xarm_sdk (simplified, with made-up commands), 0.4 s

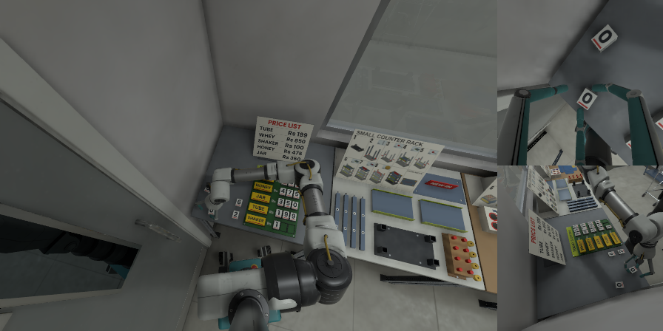R 382 162 30, 6 32 -95, -17 -93 -32, 56, tips 0 -35 200, 30 17 199, -29 17 200. Base. Camera 43 -12 1155, 45 -5 -89, -12 -99 0
arm.set_servo_cartesian([382.3, 161.8, 29.6, -161.1, 0.0, -10.6])
arm.set_gripper_position(272)
arm.move_thumb(0.0, -34.6, 199.5)
arm.move_index(30.1, 17.1, 199.3)
arm.move_middle(-29.4, 17.3, 199.5)
base.move(0.0, 0.0, 0.0)

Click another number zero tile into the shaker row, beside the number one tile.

arm.set_servo_cartesian([381.8, 160.6, 20.6, -161.1, 0.0, -10.5])
arm.set_gripper_position(227)
arm.move_thumb(0.0, -29.3, 199.5)
arm.move_index(26.1, 15.1, 199.2)
arm.move_middle(-25.4, 14.3, 199.5)
base.move(0.0, 0.1, 0.0)
